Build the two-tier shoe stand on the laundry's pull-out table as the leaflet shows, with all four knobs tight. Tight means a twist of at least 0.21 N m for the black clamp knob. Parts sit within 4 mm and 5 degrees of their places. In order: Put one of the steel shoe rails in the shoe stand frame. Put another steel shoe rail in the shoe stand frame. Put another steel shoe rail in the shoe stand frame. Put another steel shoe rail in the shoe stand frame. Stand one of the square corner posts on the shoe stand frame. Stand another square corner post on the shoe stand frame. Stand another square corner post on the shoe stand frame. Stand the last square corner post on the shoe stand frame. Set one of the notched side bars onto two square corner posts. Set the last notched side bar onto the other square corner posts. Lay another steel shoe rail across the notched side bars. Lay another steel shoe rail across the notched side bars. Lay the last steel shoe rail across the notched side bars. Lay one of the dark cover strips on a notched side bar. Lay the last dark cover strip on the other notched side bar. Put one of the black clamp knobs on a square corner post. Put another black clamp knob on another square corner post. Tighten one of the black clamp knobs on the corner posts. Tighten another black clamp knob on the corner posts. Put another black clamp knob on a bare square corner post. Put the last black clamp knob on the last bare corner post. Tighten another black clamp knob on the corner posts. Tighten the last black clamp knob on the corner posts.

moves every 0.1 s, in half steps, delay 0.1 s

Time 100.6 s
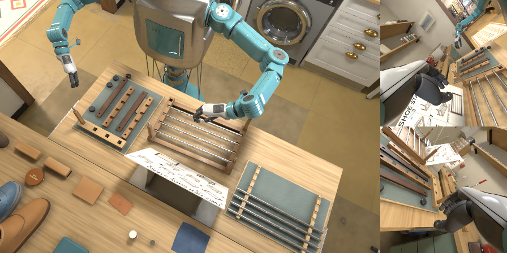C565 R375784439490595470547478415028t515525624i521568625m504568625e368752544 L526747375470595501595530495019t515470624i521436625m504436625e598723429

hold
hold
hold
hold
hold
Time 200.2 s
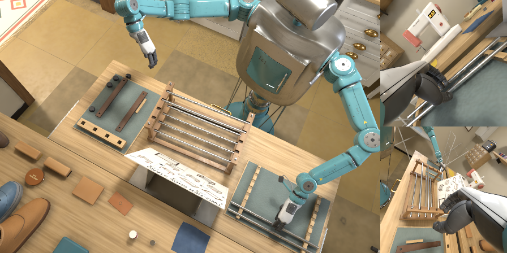C565 R470730433500600500553500415037t515521625i521573626m504573626e499717491 L609807284487596476545527585020t515470624i521435626m505436625e682734349

L498518495t500496500i500506500m500505500
Lt500496500i500506500
Lt500496501i500501500m499500500
Lt500496500
Lt500496500m500499500
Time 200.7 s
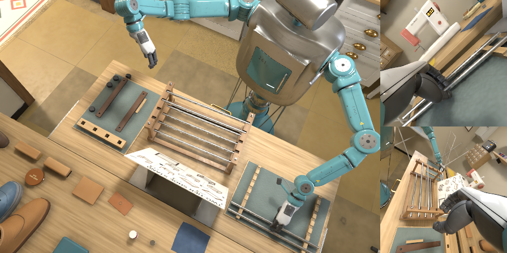C565 R470730433500600500553500415037t515521625i521573626m504573626e499717491 L608810283487596475545528585012t515466625i521439626m504439626e680736349

Lt500495500
Lt500495500
L500492500t500497499i500505499m500502500
L500474500t501493497i499509497m500504498
L500458500t501488495i499511496m500506497
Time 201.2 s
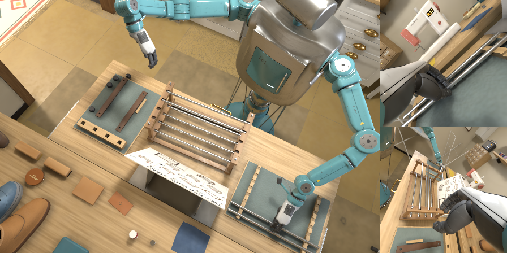C565 R470730433500600500553500415037t515521625i521573626m504573626e499717491 L608808283487596475545528585009t515463625i521440626m504439625e681735349

L500456500m500504498
L500450500t502487495m500504499e513470499
L500436500503498499500
L500416500
L500400500503498497500
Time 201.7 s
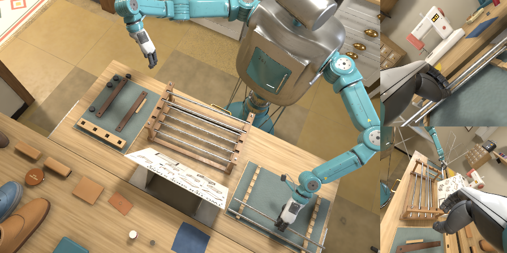C565 R470730433500600500553500415037t515521625i521573626m504573626e499717491 L608792283488596476544527586007t515463624i521441625m504440625e685727349

L500390500503498497500
L497388501503498497500
L489394511503498497500e506458502
L474404529503500497500
L456426550503498497500
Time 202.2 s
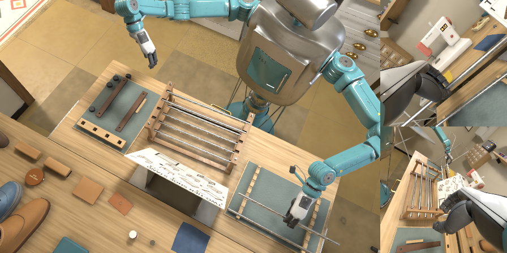C565 R470729433500600500553500415037t515521625i521573626m504573626e499717491 L607767284490597478543524587007t515463624i521441625m504440625e688719349

L440458567503498497500
L430482578503498497500
L428496584503498497500
L428500584505498498500e438484488
L428500584505498498500
